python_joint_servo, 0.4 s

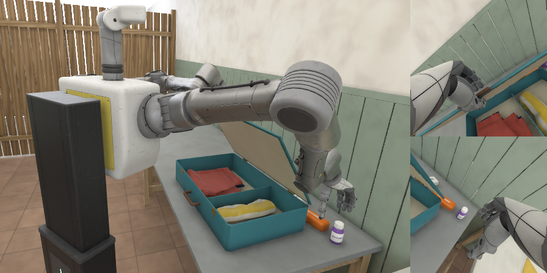R joints 85 124 -134 122 17 -25 94, 386 -645 213, 3 -2 -100, 89 -46 3, 89, tips 10 -2 134, 25 103 136, 7 103 135, -12 104 131. L joints 90 21 -69 116 45 -84 80, 541 -201 419, 17 -10 -98, -82 53 -20, 27, tips 15 -29 135, 25 -72 135, 7 -72 135, -11 -72 132. Torso joints 792. Base. Camera -483 -710 685, 80 52 -30, 56 -83 5
right.servo_j([1.485, 2.171, -2.347, 2.132, 0.289, -0.436, 1.648])
right.gripper.move(0.089)
right.move_thumb(0.010, -0.002, 0.134)
right.move_index(0.025, 0.103, 0.136)
right.move_middle(0.007, 0.103, 0.135)
right.move_ring(-0.012, 0.104, 0.131)
left.servo_j([1.574, 0.366, -1.200, 2.018, 0.789, -1.474, 1.399])
left.gripper.move(0.027)
left.move_thumb(0.015, -0.029, 0.135)
left.move_index(0.025, -0.072, 0.135)
left.move_middle(0.007, -0.072, 0.135)
left.move_ring(-0.011, -0.072, 0.132)
torso.move(0.792)
base.move(0.000, 0.000, 0.000)

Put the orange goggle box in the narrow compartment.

right.servo_j([1.478, 2.179, -2.343, 2.134, 0.294, -0.435, 1.643])
right.gripper.move(0.088)
right.move_thumb(0.010, -0.001, 0.134)
right.move_index(0.025, 0.103, 0.135)
right.move_middle(0.007, 0.104, 0.135)
left.servo_j([1.575, 0.361, -1.195, 2.011, 0.801, -1.467, 1.390])
left.gripper.move(0.025)
left.move_thumb(0.015, -0.031, 0.134)
left.move_index(0.025, -0.072, 0.136)
base.move(0.001, 0.000, 0.006)
